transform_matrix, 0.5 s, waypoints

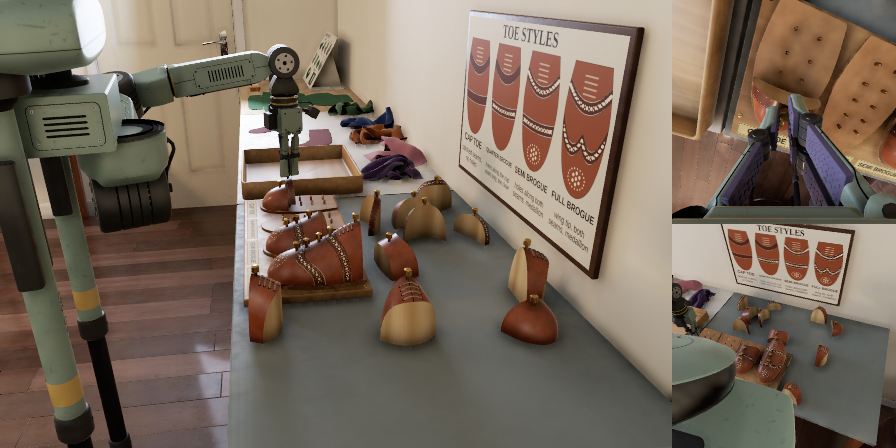R 551 367 914, 0 0 -100, 21 -98 0, 9. Base. Camera 309 -907 1312, 25 89 -39, 96 -28 -1
matrix: 0.977 0.212 -0.003 0.551 0.212 -0.977 0.000 0.367 -0.003 -0.001 -1.000 0.914; gripper: 0.009
base: 0.000 0.000 0.000

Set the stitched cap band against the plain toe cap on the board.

matrix: 0.978 0.208 -0.003 0.550 0.208 -0.978 0.000 0.367 -0.003 -0.001 -1.000 0.901; gripper: 0.000
